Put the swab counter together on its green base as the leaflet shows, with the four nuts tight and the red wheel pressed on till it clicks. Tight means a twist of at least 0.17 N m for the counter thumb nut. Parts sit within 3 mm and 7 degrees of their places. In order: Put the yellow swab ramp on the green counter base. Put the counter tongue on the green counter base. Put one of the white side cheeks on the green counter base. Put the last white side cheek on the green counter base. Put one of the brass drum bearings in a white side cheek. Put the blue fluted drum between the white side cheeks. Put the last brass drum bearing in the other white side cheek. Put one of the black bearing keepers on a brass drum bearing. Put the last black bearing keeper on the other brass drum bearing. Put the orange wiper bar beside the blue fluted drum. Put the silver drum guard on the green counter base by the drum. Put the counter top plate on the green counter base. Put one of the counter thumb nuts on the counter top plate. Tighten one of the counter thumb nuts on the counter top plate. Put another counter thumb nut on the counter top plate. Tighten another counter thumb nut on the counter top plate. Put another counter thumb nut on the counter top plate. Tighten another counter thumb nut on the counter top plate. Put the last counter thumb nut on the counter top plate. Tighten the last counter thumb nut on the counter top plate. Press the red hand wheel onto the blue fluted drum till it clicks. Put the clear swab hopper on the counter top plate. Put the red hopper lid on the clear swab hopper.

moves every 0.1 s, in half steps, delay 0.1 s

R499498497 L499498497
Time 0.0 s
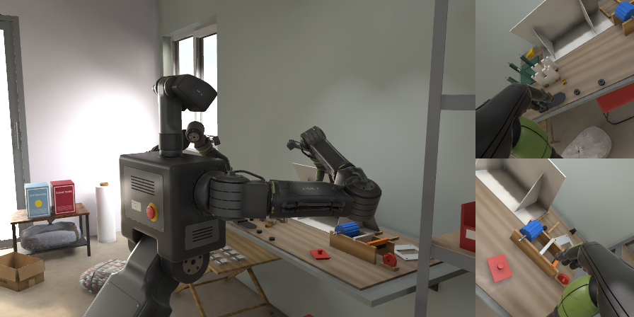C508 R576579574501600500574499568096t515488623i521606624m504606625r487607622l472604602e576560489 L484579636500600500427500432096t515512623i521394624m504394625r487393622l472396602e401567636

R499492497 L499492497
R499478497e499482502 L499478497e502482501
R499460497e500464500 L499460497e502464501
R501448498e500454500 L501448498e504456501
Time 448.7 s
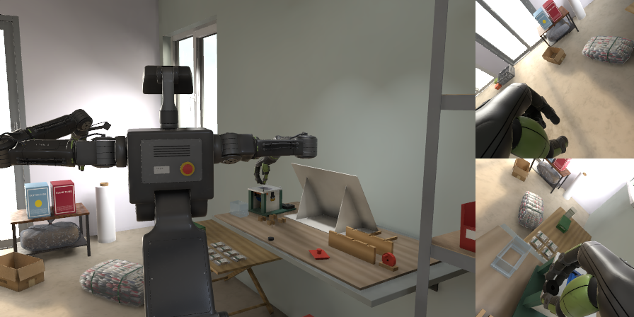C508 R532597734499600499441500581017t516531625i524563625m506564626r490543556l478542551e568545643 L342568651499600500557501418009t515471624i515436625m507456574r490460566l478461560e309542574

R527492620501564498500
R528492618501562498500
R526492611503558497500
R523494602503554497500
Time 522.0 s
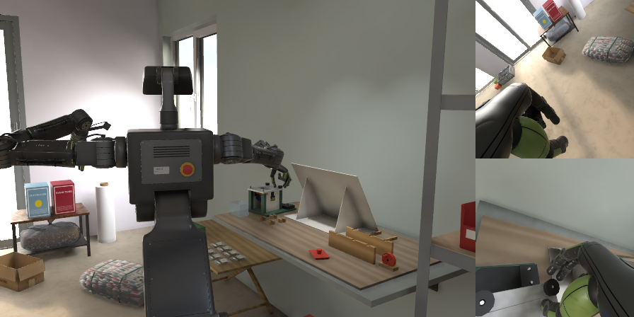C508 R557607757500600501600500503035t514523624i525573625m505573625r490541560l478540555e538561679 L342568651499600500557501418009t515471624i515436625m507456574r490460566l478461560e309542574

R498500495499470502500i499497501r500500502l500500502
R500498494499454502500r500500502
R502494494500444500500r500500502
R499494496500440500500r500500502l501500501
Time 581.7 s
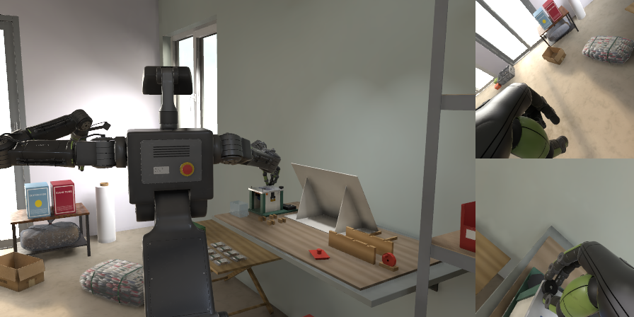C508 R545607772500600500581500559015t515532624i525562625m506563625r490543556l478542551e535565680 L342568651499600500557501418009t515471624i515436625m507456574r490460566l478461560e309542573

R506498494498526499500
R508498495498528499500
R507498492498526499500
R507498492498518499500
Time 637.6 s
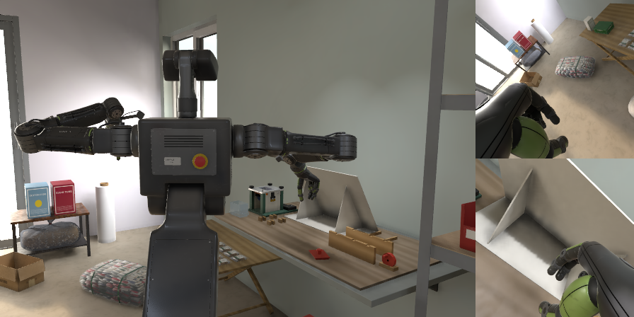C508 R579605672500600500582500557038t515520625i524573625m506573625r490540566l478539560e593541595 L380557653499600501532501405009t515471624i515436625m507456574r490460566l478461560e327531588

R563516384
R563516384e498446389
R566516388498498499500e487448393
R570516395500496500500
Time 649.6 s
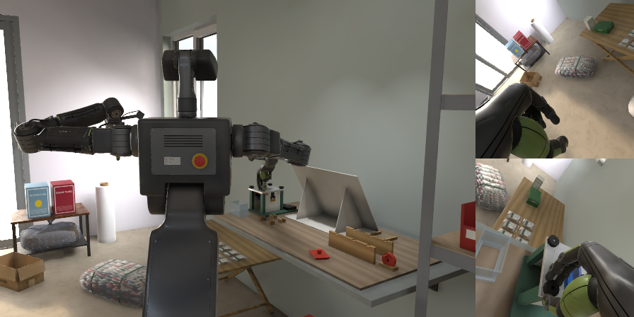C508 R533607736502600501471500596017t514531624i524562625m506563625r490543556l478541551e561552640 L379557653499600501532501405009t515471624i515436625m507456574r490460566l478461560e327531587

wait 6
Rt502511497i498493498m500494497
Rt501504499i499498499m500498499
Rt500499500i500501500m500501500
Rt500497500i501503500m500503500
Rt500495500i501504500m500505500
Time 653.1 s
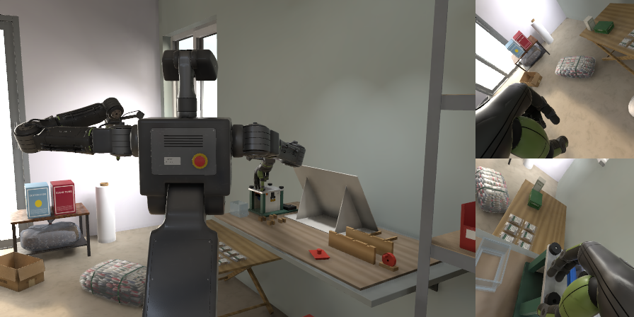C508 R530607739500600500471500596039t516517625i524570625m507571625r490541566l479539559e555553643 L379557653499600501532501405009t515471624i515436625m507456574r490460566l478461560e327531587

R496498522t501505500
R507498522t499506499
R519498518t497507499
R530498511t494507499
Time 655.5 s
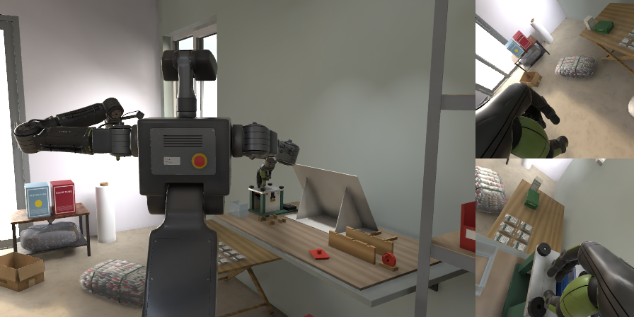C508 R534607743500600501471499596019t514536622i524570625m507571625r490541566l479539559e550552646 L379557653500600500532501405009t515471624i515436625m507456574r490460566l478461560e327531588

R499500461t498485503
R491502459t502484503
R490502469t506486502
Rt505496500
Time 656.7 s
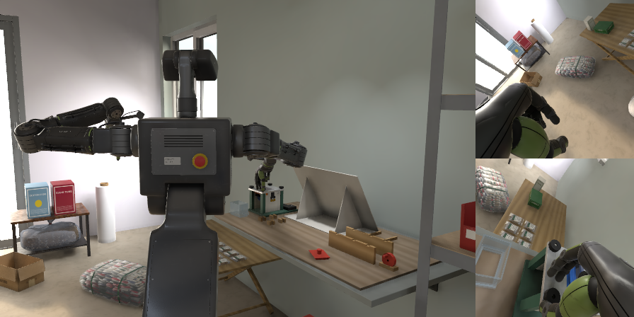C508 R531607738500600500471500596036t514519625i524570625m507571625r490541566l479539559e557554642 L379557653499600501532501405009t515471624i515436625m507456574r490460566l478461560e327531587

R488498521t501506499
R498498525t500509499
R510498525t499510498
R521498518t497508498
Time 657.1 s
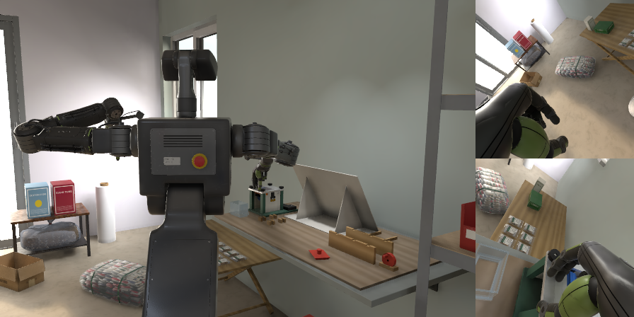C508 R528607743500600500471500596035t519521625i524570625m507571625r490541566l479539559e550553646 L379557653500600501532501405009t515471624i515436625m507456574r490460566l478461560e327531588

R531498507
R536498496t493503499
R531500484t495499500
R521500476t496495501e533498484
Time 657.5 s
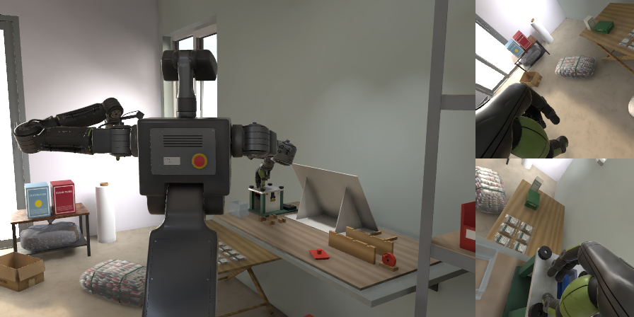C508 R533607745500600500471500596023t515532622i524570625m507571625r490541566l479539559e548552648 L379557653500600500532501405009t515471624i515436625m507456574r490460566l478461560e327531588

R512500472t497491502
R502500471t499488503
R491502471t502486503
R483502477t505487503
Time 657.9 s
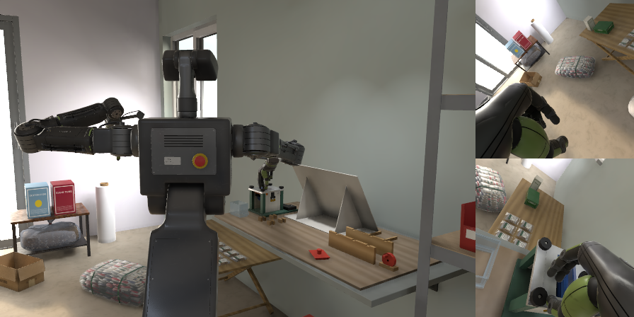C508 R535607740500600501471500596026t508529622i524570625m507571625r490541566l479539559e555552644 L380557653499600501532501405009t515471624i515436625m507456574r490460566l478461560e327531587

R475502487t507490502
R475500498t507496501
R478498507t505500501
R484498514t503503500
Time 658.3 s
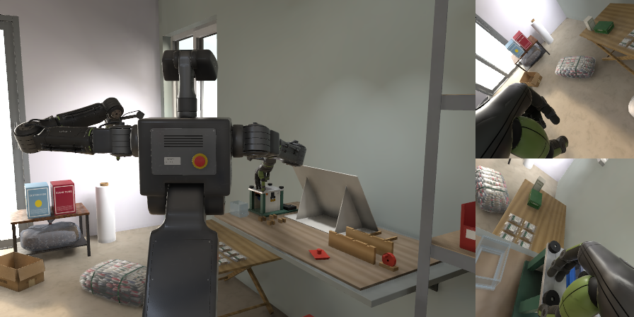C508 R530607739500600500471500596039t515516625i524570625m507571625r490541566l479539559e556553643 L379557653499600501532501405009t515471624i515436625m507456574r490460566l478461560e327531587

R491496518t500506499
R499496521t498507499
R510496520t497509499
R521498518t495509499
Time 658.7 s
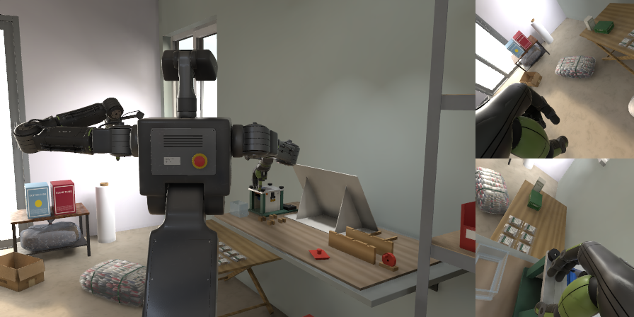C508 R528607743500600500471500596037t520518625i524570625m507571625r490541566l479539559e550552646 L379557653500600501532501405009t515471624i515436625m507456574r490460566l478461560e327531587

R531498509t493508499
R537498498t490505499
R535498485t491501499
R524502475t494496500
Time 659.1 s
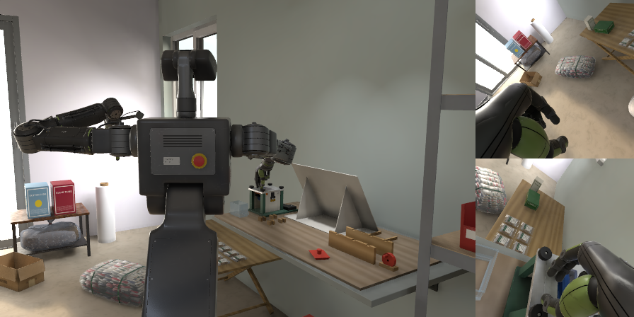C508 R533607745500600500471500596024t515531623i524570625m507571625r490541566l479539559e547552648 L379557653500600500532501405009t515471624i515436625m507456574r490460566l478461560e327531588

R513500471t496492501
R502498471t499490501
R491500473t502489502
R482500479t504490502
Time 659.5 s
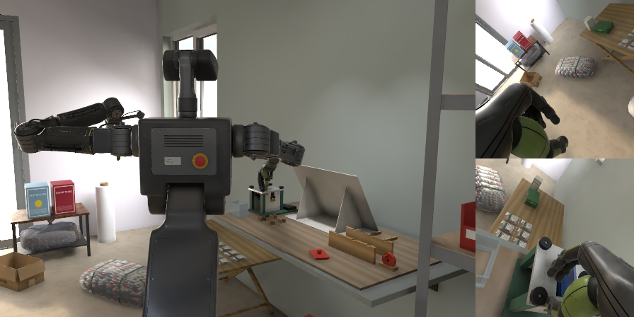C508 R535607740500600500471500596028t508528623i524570625m507571625r490541566l479539559e555553644 L380557653499600501532501405009t515471624i515436625m507456574r490460566l478461560e327531587

R476500485t506493502
R474500495t507498501
R477500505t506501500
R482498515t504503500
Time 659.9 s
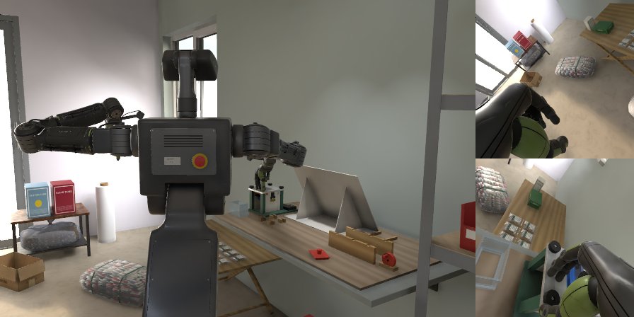C508 R530607738500600500471500596038t514517625i524570625m507571625r490541566l479539559e556553643 L379557653499600501532501405009t515471624i515436625m507456574r490460566l478461560e327531587

R493496521t502504500
R498496523t501505500
R511498523t499506499
R521498518t497506499
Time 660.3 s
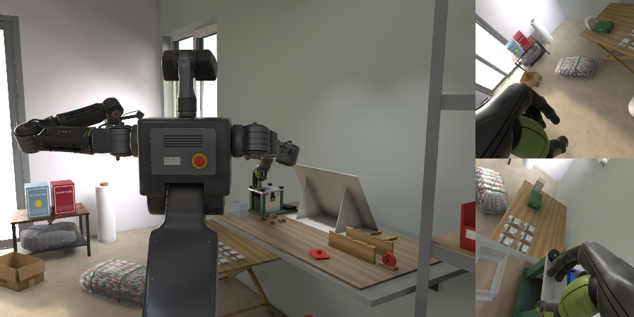C508 R528607743500600500471500596035t520520625i524570625m507571625r490541566l479539559e550553646 L379557653500600501532501405009t515471624i515436625m507456574r490460566l478461560e327531587

R531500509t495505499
R536500496t493502500
R533498484t492499500
R524500475t493495501
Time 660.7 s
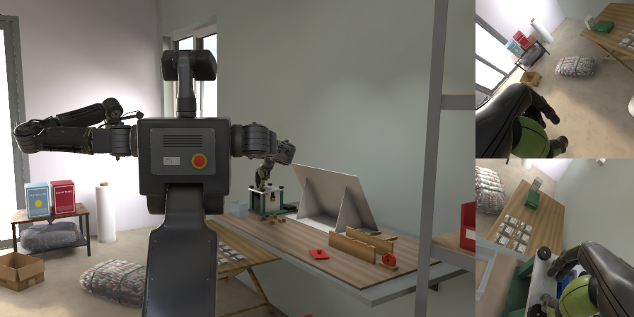C508 R533607745500600500471500596024t517531623i524570625m507571625r490541566l479539559e547552648 L379557653500600500532501405009t515471624i515436625m507456574r490460566l478461560e327531587

R513500469t495491501e539500480
R504500465t498489502
R494500464t501488502
R488500464t503491501
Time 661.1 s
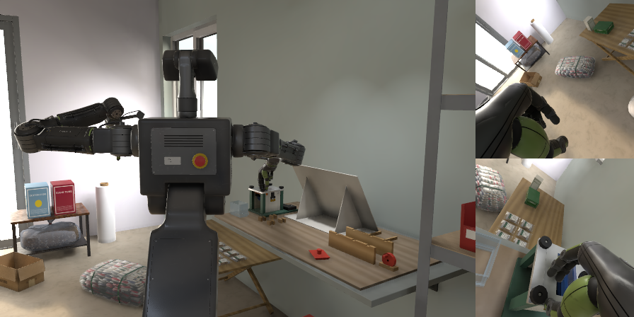C508 R535607740500600500471500596031t510525624i524570625m507571625r490541566l479539559e555552644 L380557653499600501532501405009t515471624i515436625m507456574r490460566l478461560e327531587

R490498475t504496500
Rt503502500
Rt502504500
Rt501504500
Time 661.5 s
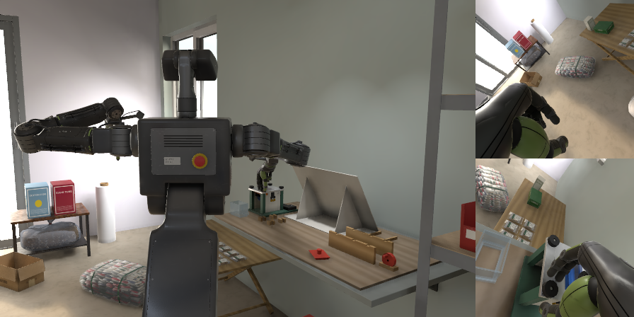C508 R533607736500600500471500596035t514520624i524570625m507571625r490541566l479539559e560553640 L379557653500600501532501405009t515471624i515436625m507456574r490460566l478461560e327531587

R498498499
R489498507
R477496515
R474496518
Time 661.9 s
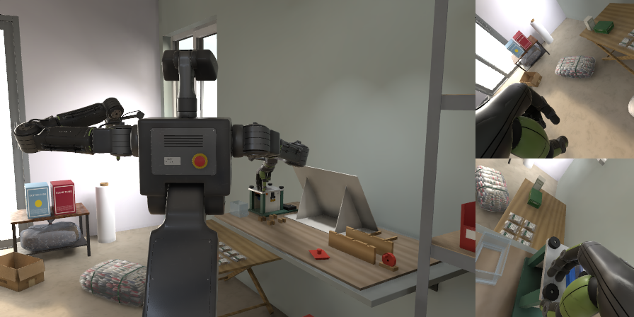C508 R532608737500600500471500596033t515523624i524570625m507571625r490541566l479539559e559553641 L379557653499600501532501405009t515471624i515436625m507456574r490460566l478461560e327531587

R480498520
R489498524t501506499
R497498526t500508499
R510498525t498509499
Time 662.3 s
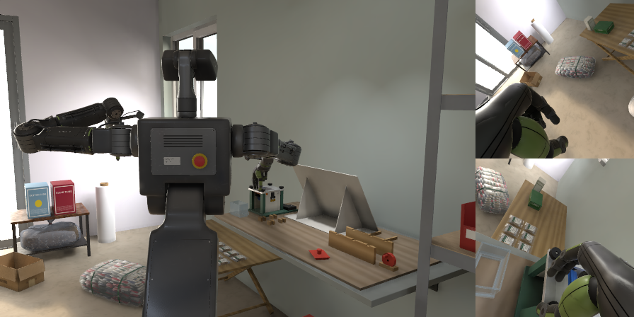C508 R528607742500600500471500596037t518518625i524570625m507571625r490541566l479539559e552553645 L379557653500600501532501405009t515471624i515436625m507456574r490460566l478461560e327531587

R522498521t497508499
R533498508t495505499
R536500496t495503499
R529500485t496499500
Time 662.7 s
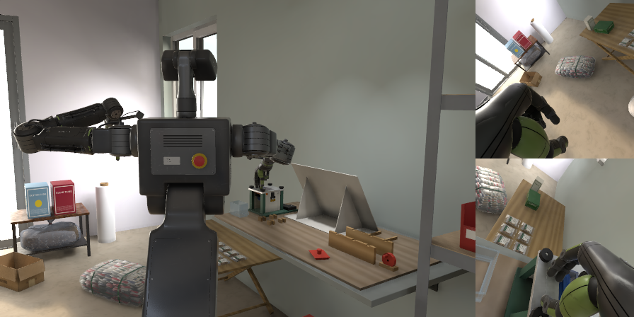C508 R532607746500600500471500596026t516529623i524570625m507571625r490541566l479539559e546552648 L379557653500600500532501405009t515471624i515436625m507456574r490460566l478461560e327531587

R520498475t497496500
R508498471t499494501
R500498470t501493501
R493500468t503491502
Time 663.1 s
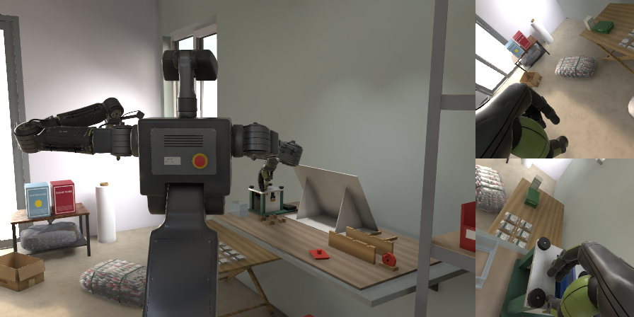C508 R535607742500600500471500596025t511531622i524570625m507571625r490541566l479539559e553553645 L379557653499600501532501405009t515471624i515436625m507456574r490460566l478461560e327531587

R486500463t505490502
R488498474t506494501e521494488
R497496490t503499500e505494498
Rt501502500e497498503
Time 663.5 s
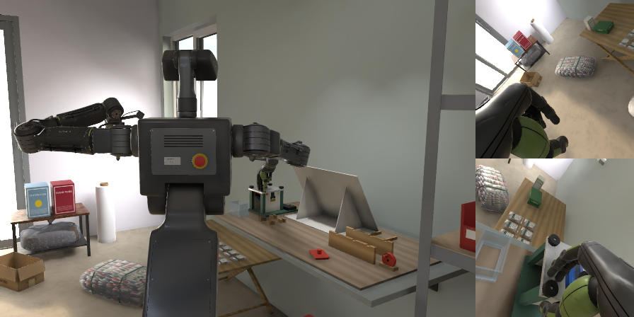C508 R533608736500600500471500596035t515520624i524570625m507571625r490541566l479539559e560553640 L379557653500600501532501405009t515471624i515436625m507456574r490460566l478461560e327531587

Rt499503500
hold
hold
R499496496
R500498494t500505500i500496500m500495500
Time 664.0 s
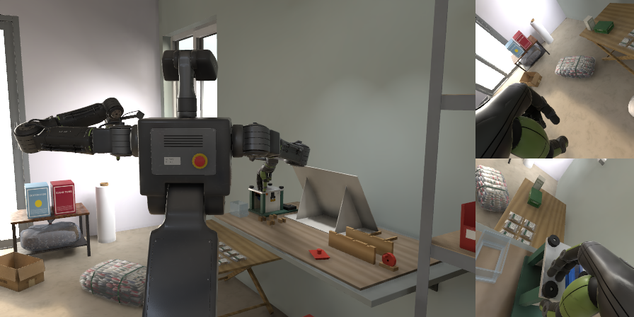C508 R533608736500600500471500596032t515523624i524570625m507571625r490541566l479539559e560553641 L379557653500600500532501405009t515471624i515436625m507456574r490460566l478461560e327531587

hold
Rt500505500i500496500
Rt500504500i500496500m500495500
Rt500504500i500496500m500495500
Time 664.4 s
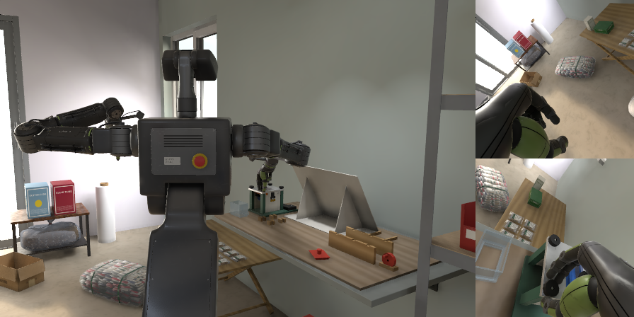C508 R533608736500600500471500596024t515528624i524566625m507566625r490541566l479539559e560553640 L379557653499600501532501405009t515471624i515436625m507456574r490460566l478461560e327531587

Rt500504500i500496500m500498500
Rt500499500i500495500m500501500
Rt500506498i500498499m499496498
Rt502517494i499493497m499490496r500500498l500501498
Rt502523492i498491496m499488495r500500497l500500497
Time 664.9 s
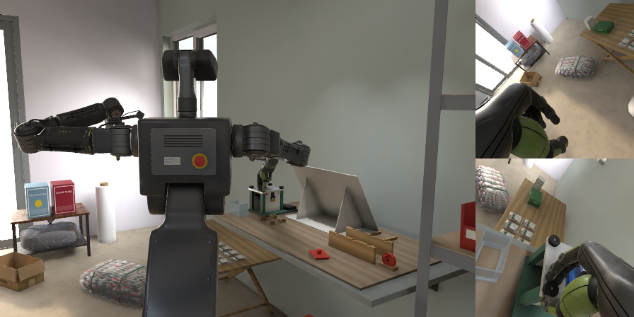C508 R533608736500600500471500596020t515529625i524562626m506565625r490541566l479539559e560553640 L379557653500600501532501405009t515471624i515436625m507456574r490460566l478461560e327531587

Rt502521493i498491497m500489496l501500497
Rr500500497l501500498
Rr500500497l501501498
Rl500500498
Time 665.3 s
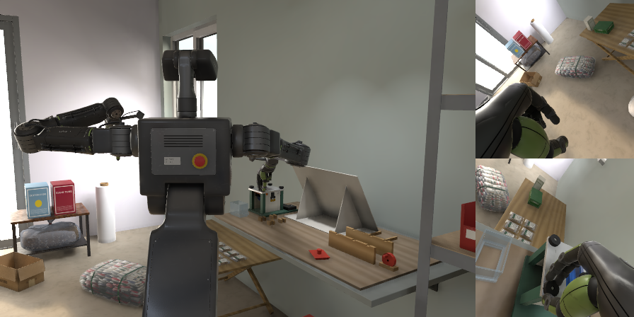C508 R533608736500600500471500596017t515531624i523562625m506564625r490541562l479539556e560553640 L379557653499600501532501405009t515471624i515436625m507456574r490460566l478461560e327531587

Rr500500497l500500498
hold
R501496498499510502500r500501497l500501498
R501496498499520502500
R501496498500524500500
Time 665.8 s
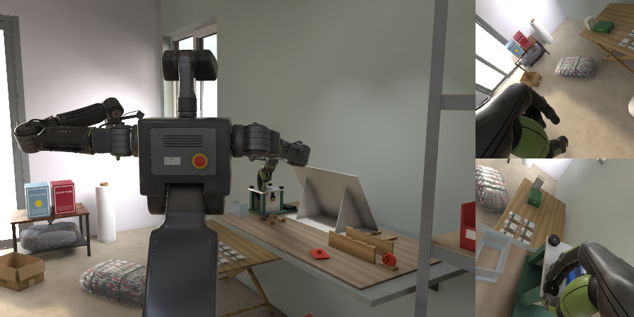C508 R533608736499600500474500596017t515531624i523562625m506564625r490541559l479540553e560553640 L379557653499600501532501405009t515471624i515436625m507456574r490460566l478461560e327531587

R501496498500524500500r500501498l500501499
R501498498500524500500
R503498499500524500500
R503498497500526500500t504523492m499487495r499501499l500501499
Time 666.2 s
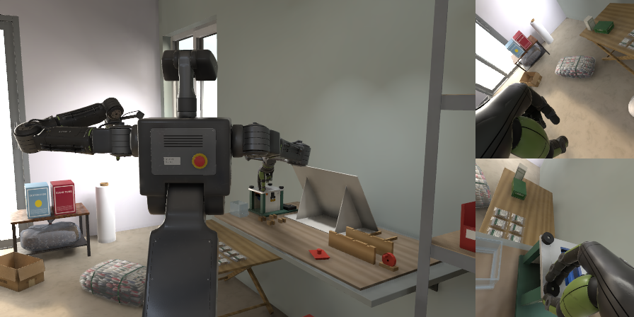C508 R533608736499600500491500600016t514531624i523561624m507564625r490542557l478541552e560553640 L379557653500600501532501405009t515471624i515436625m507456574r490460566l478461560e327531587

R503498497500526500500t504526490i499491497m499486494
R503498497500524500500t505528489i498489496m499484493
R503498497500522500500
R503498497500514500500
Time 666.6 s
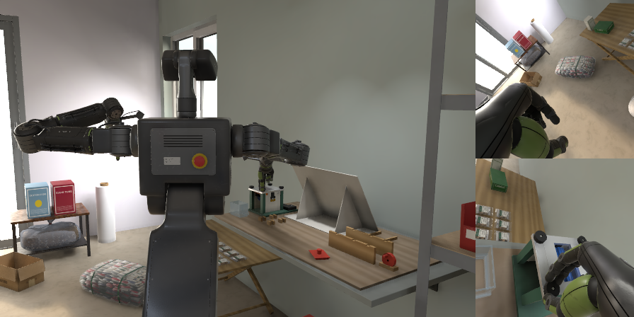C508 R533608736499600500509500600016t514532624i524560624m507564626r490543556l478542551e560553641 L379557653500600501532501405009t515471624i515436625m507456574r490460566l478461560e327531587

hold
R503498497498502499500
hold
hold
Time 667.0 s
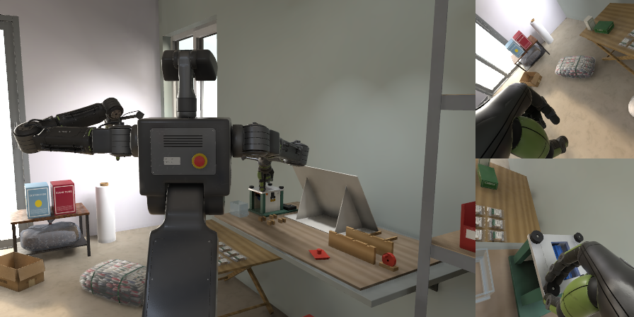C508 R533608736500600500516500599016t513532624i523560624m507564626r489543556l478542551e559553641 L379557653500600501532501405009t515471624i515436625m507456574r490460566l478461560e327531587

R505498498500510500500
R505498498500518500500t507528488
R506498496500522500500
R506498496500522500500
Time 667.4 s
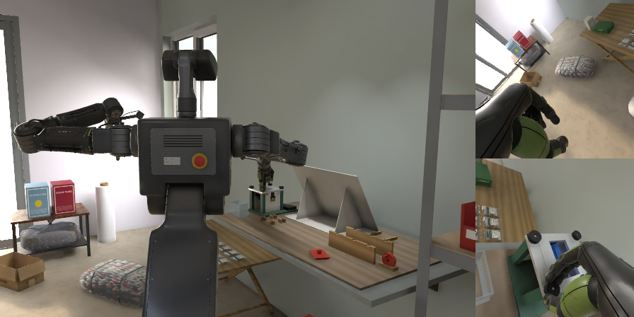C508 R533608736500600500522500598016t513532624i523560624m507564626r489543556l478542551e558553642 L379557653500600501532501405009t515471624i515436625m507456574r490460566l478461560e327531587

R508498496498522499500
R508498496498522499500t506527489m498482492
hold
R508498496500506500500
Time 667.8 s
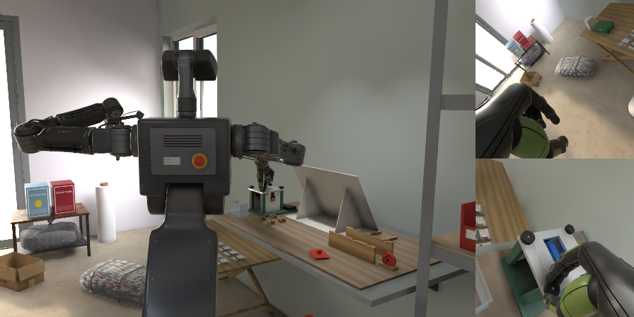C508 R533608736500600500537500593015t514532624i524560624m507565626r489543556l478542551e556553643 L379557653500600500532501405009t515471624i515436625m507456574r490460566l478461560e327531587

hold
hold
R508498496498508499500
R508498495498514499500e491492507
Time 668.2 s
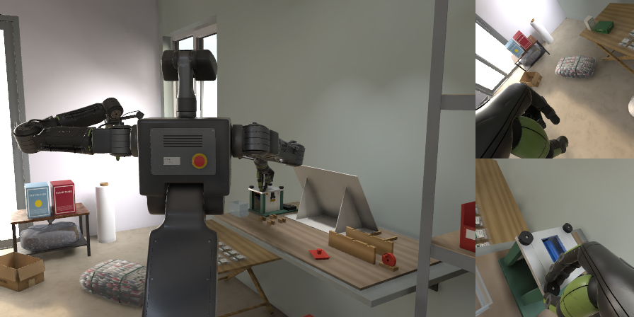C508 R533608736500600501539500592015t514532624i524560624m505564626r489543556l478542551e556553643 L379557653500600501532501405009t515471624i515436625m507456574r490460566l478461560e327531587

R508498495500518500500
R508498495500518500500
hold
hold
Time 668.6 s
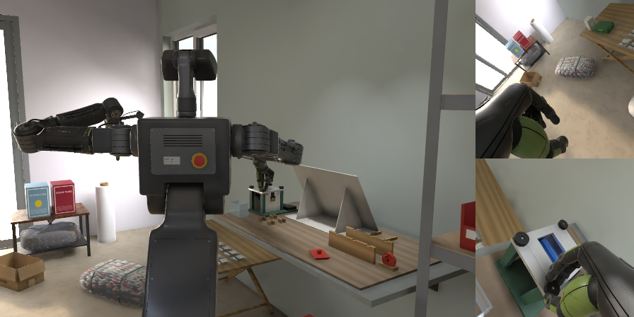C508 R533608736500600501549499587015t513533624i524560625m505564626r489543556l478542551e554552644 L379557653500600501532501405009t515471624i515436625m507456574r490460566l478461560e327531587

R510498495498508499500
R510498495498516499500
R510498495498520499500
R510498495498518499500
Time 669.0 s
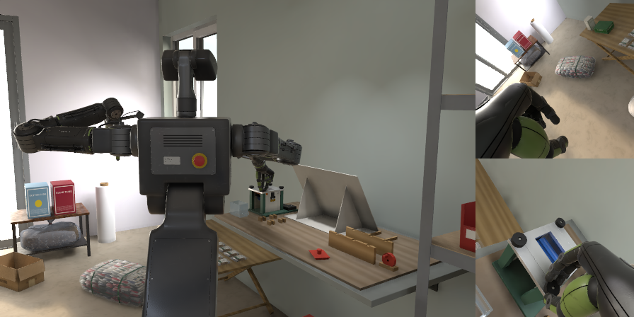C508 R533608736500600501554500584015t513532624i524561625m505564626r489543556l478542551e553552645 L379557653500600501532501405009t515471624i515436625m507456574r490460566l478461560e327531587

Rt509527489i497488496
hold
R508498495500502500500
hold
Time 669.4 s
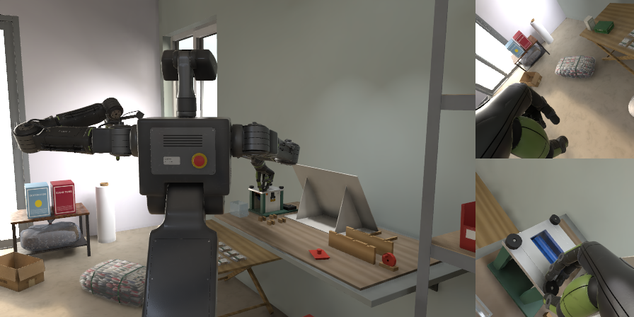C508 R533607736500600500560500580015t514532624i524562625m505563625r489543556l478542551e551552646 L379557653500600501532501405009t515471624i515436625m507456574r490460566l478461560e327531587

R506500496
hold
R506500496498508499500
R505500498498516499500
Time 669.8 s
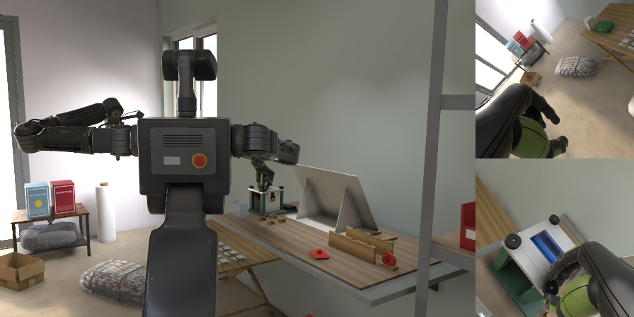C508 R533608736500600501560500580015t514532624i524562625m505563625r489543556l478542551e551552646 L379557653500600501532501405009t515471624i515436625m507456574r490460566l478461560e327531587

R505500498497518501500t507527489i497486495m501485493
R505500498499516502500
R503500497500510500500
hold
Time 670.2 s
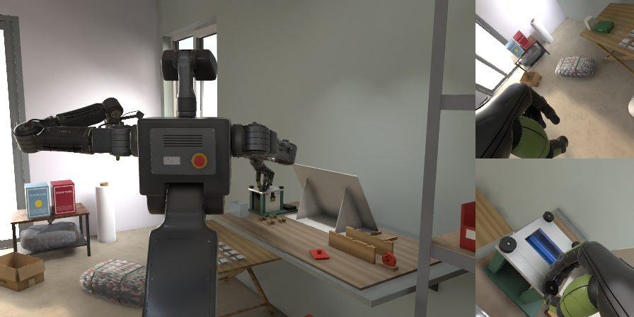C508 R534607736499600501569500573016t513531624i524561625m507563625r489543556l478542551e549552647 L379557653500600501532501405009t515471624i515436625m507456574r490460566l478461560e327531587

R503500497498502499500
hold
hold
R503500497500508500500t509528489
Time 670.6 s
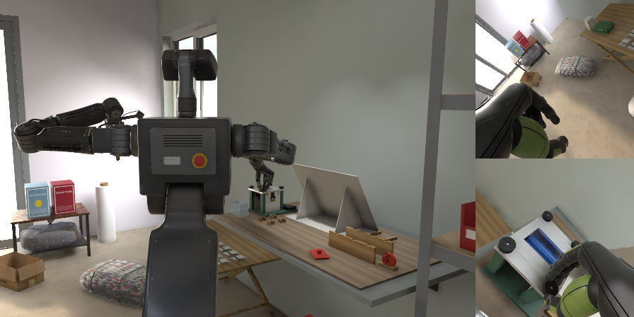C508 R534608736500600500569500572016t513531624i524562625m507563625r489543556l478542551e548552648 L379557653500600501532501405009t515471624i515436625m507456574r490460566l478461560e327531587

R503500497500516500500
R501500496499518502500
R501500496500516500500
R501500496500510500500t511528489
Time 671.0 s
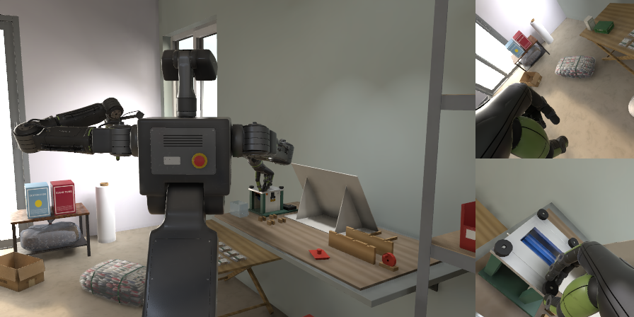C508 R533607736499600500576500565016t513531624i524562625m508563625r489543556l478542551e545552648 L379557653500600501532501405009t515471624i515436625m507456574r490460566l478461560e327531587

hold
hold
Rt506515496i499493498m499492497
Rt499500500i500499500m500499500
Rt500498500i500502500m500502500
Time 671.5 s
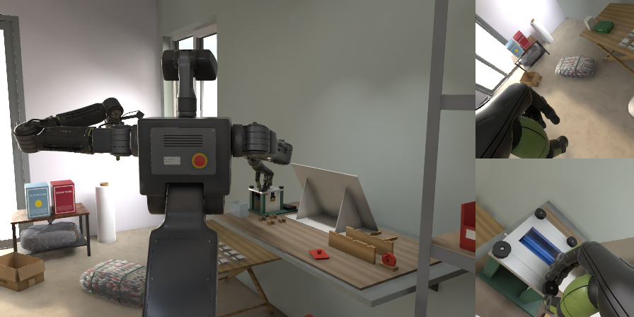C508 R533607736500600501577500563016t512531624i524562625m508563625r489543556l478542551e544552649 L379557653500600501532501405009t515471624i515436625m507456574r490460566l478461560e327531587

Rt500496500i499504500m500504500
Rt502490500i500510500m500509500r500499502l500499501
R501498498t503491500i499511500m499509500r501497503l501498505
Rt502494500i500507500r500498506l500499503
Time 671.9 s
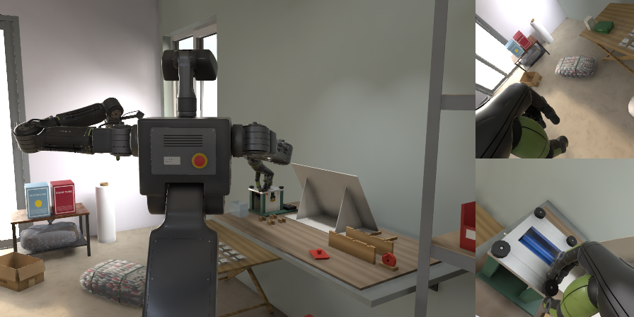C508 R534608736500600500578500563026t512526624i524566625m508568625r490542556l478542551e544553649 L379557653500600501532501405009t515471624i515436625m507456574r490460566l478461560e327531587

Rt502499500i500502500m499505500r500499504l501498506
R501488498i500499500m499502500
R501474498r500500502
R503464499i500499500m500498500r500500502l500500502
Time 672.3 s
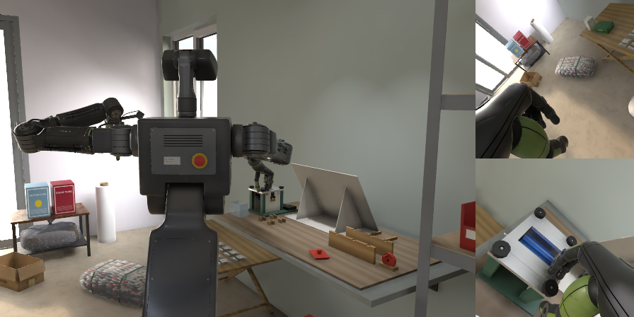C508 R534607736500600500578500563039t515521624i524573625m506575625r490540562l478539557e544552649 L379557653500600501532501405009t515471624i515436625m507456574r490460566l478461560e327531587

R503462499m500497500r500500502
R503472499r500500502
R501486498r500500502l501500501
Rr500500502
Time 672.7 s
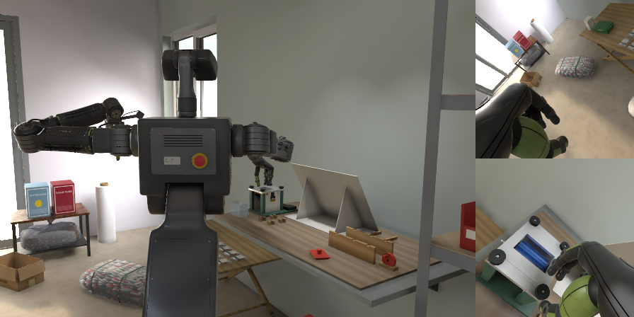C508 R534600736500600500578500563037t515521624i524572625m506573625r490540564l478539559e545550649 L379557653500600501532501405009t515471624i515436625m507456574r490460566l478461560e327531587

hold
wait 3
R503500497
hold
hold
